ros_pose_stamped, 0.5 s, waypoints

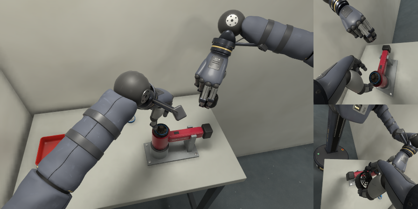R 521 -232 213, 0 0 -100, -47 88 0, 50, tips 15 14 124, 24 79 125, 6 80 125, -10 43 56, -22 41 51. L 548 -64 186, 0 0 -100, -40 92 0, 27, tips 15 -17 125, 15 -74 125, 6 -43 75, -10 -40 66, -22 -39 60. Base. Camera 248 171 658, 55 -40 -73, -56 -83 4
right_pose: {position: {x: 0.5207, y: -0.2315, z: 0.2133}, orientation: {x: 0.243, y: -0.970, z: -0.001, w: 0.001}}
right_gripper: {position: 0.0502}
right_thumb: {thumb_x: 0.0153, thumb_y: 0.0142, thumb_z: 0.1244}
right_index: {index_x: 0.0238, index_y: 0.0789, index_z: 0.1251}
right_middle: {middle_x: 0.0057, middle_y: 0.0797, middle_z: 0.1253}
right_ring: {ring_x: -0.0098, ring_y: 0.0426, ring_z: 0.0560}
right_little: {little_x: -0.0218, little_y: 0.0414, little_z: 0.0513}
left_pose: {position: {x: 0.5477, y: -0.0643, z: 0.1865}, orientation: {x: -0.205, y: 0.979, z: 0.000, w: 0.002}}
left_gripper: {position: 0.0269}
left_thumb: {thumb_x: 0.0152, thumb_y: -0.0167, thumb_z: 0.1247}
left_index: {index_x: 0.0154, index_y: -0.0739, index_z: 0.1253}
left_middle: {middle_x: 0.0059, middle_y: -0.0433, middle_z: 0.0746}
left_ring: {ring_x: -0.0097, ring_y: -0.0403, ring_z: 0.0662}
left_little: {little_x: -0.0217, little_y: -0.0388, little_z: 0.0596}
base: {forward: 0.0000, left: 0.0000, turn_left: 0.000}

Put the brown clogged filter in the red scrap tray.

right_pose: {position: {x: 0.5207, y: -0.2317, z: 0.2133}, orientation: {x: 0.243, y: -0.970, z: -0.001, w: 0.001}}
right_gripper: {position: 0.0352}
right_thumb: {thumb_x: 0.0170, thumb_y: 0.0401, thumb_z: 0.1194}
right_index: {index_x: 0.0227, index_y: 0.0674, index_z: 0.1235}
right_middle: {middle_x: 0.0063, middle_y: 0.0670, middle_z: 0.1223}
right_ring: {ring_x: -0.0099, ring_y: 0.0429, ring_z: 0.0559}
right_little: {little_x: -0.0213, little_y: 0.0413, little_z: 0.0514}
left_pose: {position: {x: 0.5427, y: -0.0673, z: 0.1608}, orientation: {x: -0.208, y: 0.978, z: -0.001, w: -0.001}}
left_gripper: {position: 0.0017}
left_thumb: {thumb_x: 0.0151, thumb_y: -0.0337, thumb_z: 0.1248}
left_index: {index_x: 0.0155, index_y: -0.0588, index_z: 0.1251}
left_middle: {middle_x: 0.0058, middle_y: -0.0433, middle_z: 0.0741}
left_ring: {ring_x: -0.0097, ring_y: -0.0404, ring_z: 0.0659}
left_little: {little_x: -0.0213, little_y: -0.0388, little_z: 0.0589}
base: {forward: 0.0001, left: 0.0000, turn_left: 0.000}
